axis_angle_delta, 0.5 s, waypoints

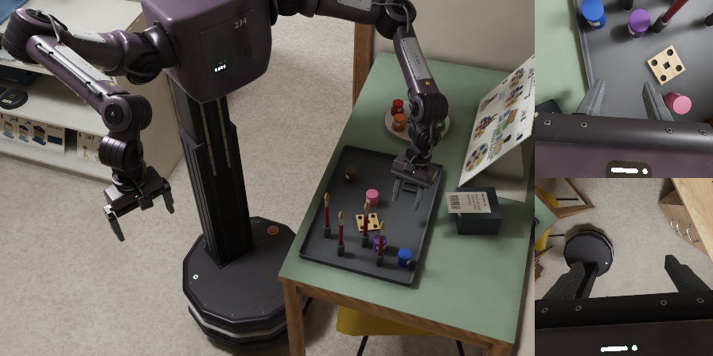R 425 -419 429, 0 0 -100, 0 -100 0, 110. L 547 255 112, 12 -32 -94, -93 -37 1, 52. Base. Camera 1310 -626 1447, -59 35 -73, 57 82 -8

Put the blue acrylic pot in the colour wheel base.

right position: 0.0 -0.1 -0.1
left position: 9.4 -7.9 -2.7; rotation: 0.10 0.08 0.99 0.5
base: 0.0 0.0 0.0
